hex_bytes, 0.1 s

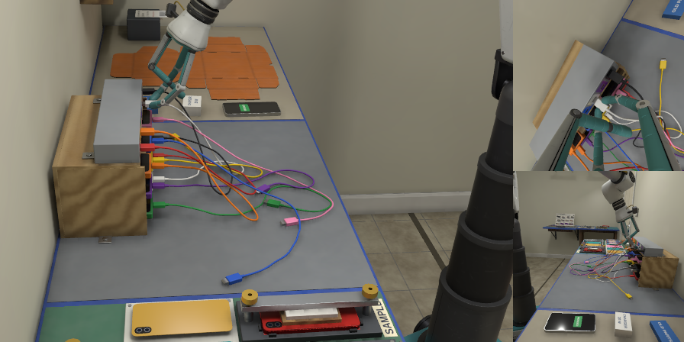R -191 562 1240, -49 87 -7, 86 49 15, 41, tips 0 53 154, 13 6 198, -12 6 198. Base. Camera 1596, 3 50 86, 100 -5 0

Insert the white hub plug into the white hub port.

7FE7F07FC800800800DA3800800800800800800800800800800800800
